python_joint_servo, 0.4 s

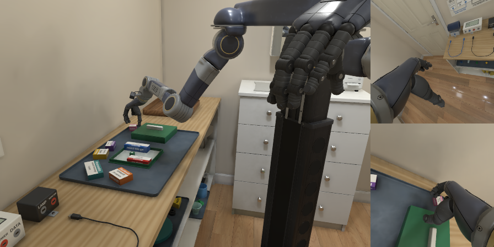R joints 28 39 64 76 -15 -63 -33, 314 -666 78, -1 0 -100, 51 -86 -1, 60, tips 15 9 124, 24 84 126, 6 84 125, -10 40 66, -22 39 59. L joints 89 89 -45 107 92 -98 17, 383 389 460, 0 0 -100, -100 0 0, 96, tips 15 12 123, 21 -106 124, 4 -106 125, -12 -107 122, -28 -104 102. Torso joints 664. Base. Camera 701 631 542, -44 -83 -33, -88 47 0
right.servo_j([0.486, 0.676, 1.115, 1.332, -0.264, -1.101, -0.581])
right.gripper.move(0.060)
right.move_thumb(0.015, 0.009, 0.124)
right.move_index(0.024, 0.084, 0.126)
right.move_middle(0.006, 0.084, 0.125)
right.move_ring(-0.010, 0.040, 0.066)
right.move_little(-0.022, 0.039, 0.059)
left.servo_j([1.555, 1.561, -0.781, 1.860, 1.598, -1.714, 0.297])
left.gripper.move(0.096)
left.move_thumb(0.015, 0.012, 0.123)
left.move_index(0.021, -0.106, 0.124)
left.move_middle(0.004, -0.106, 0.125)
left.move_ring(-0.012, -0.107, 0.122)
left.move_little(-0.028, -0.104, 0.102)
torso.move(0.664)
base.move(0.000, 0.000, 0.000)

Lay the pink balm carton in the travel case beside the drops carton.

right.servo_j([0.788, 0.811, 1.024, 1.068, -0.137, -1.184, -1.004])
right.move_middle(0.006, 0.085, 0.125)
right.move_little(-0.021, 0.039, 0.059)
left.servo_j([1.556, 1.561, -0.782, 1.861, 1.597, -1.713, 0.298])
